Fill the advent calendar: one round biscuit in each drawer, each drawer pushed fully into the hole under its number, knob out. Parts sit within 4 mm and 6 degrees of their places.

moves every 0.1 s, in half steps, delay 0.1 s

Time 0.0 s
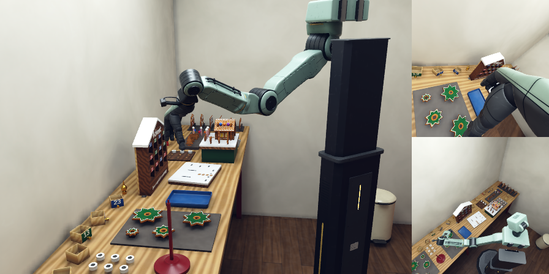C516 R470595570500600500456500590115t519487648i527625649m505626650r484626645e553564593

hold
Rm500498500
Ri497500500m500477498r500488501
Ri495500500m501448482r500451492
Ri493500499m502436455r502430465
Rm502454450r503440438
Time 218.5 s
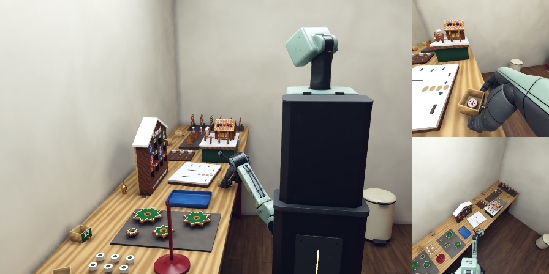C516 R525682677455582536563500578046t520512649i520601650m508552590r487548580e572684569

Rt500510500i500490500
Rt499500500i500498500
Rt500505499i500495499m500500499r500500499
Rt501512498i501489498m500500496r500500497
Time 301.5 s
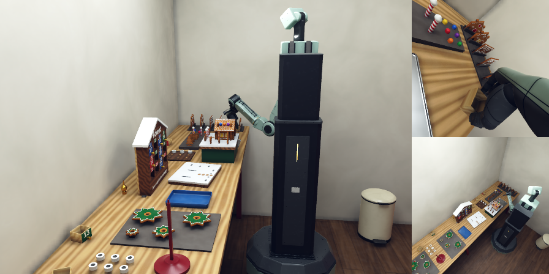C516 R552668909532594512465500594034t520521649i520592650m508554576r487552568e606652825

R500502500
R500508500498500500500
R500520500
R502532500498500501500
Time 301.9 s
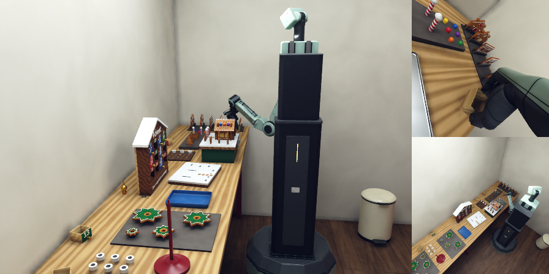C516 R552670909532594512465501594034t520521649i520592650m508554576r487552568e606652825

R502538500
R502538500
R500534500
R500524500
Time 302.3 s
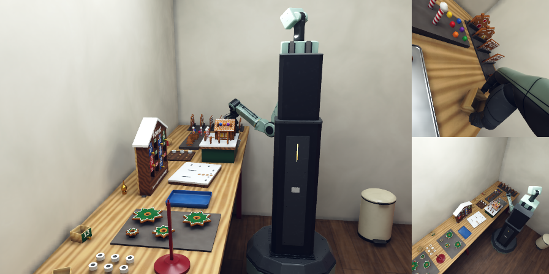C516 R552678909532594510465501594034t520521649i520592650m508554576r487552568e609653824

R500512500
R500504500
hold
hold
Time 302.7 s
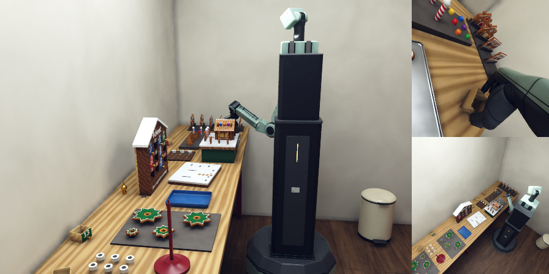C516 R552681909532594511465501594034t520521649i520592650m508554576r487552568e610653823

Ri501485498
Rt500511499i500491500m500499500
Rt500498502i500506502m500499504r500499501
Rt500481502i500523501m500498508r500498505
Rt500472500i500529498m500498510r500499506
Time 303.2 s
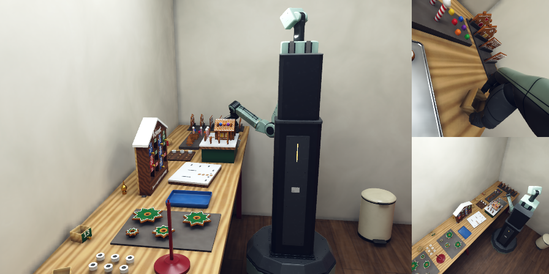C516 R552681909532594511465501594036t520520650i519596652m508553578r487551568e610653823

Rt500475498i501521497m500499509r500497509
Rt500483496i501511497m500500506r500498508
Rm500501503
Ri500503499
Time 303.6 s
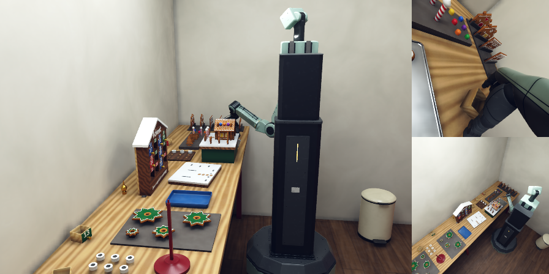C516 R552681910532594511465501594078t520490648i520623649m508552589r487548579e610653823

hold
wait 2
R500488498
R500474498
R500460500
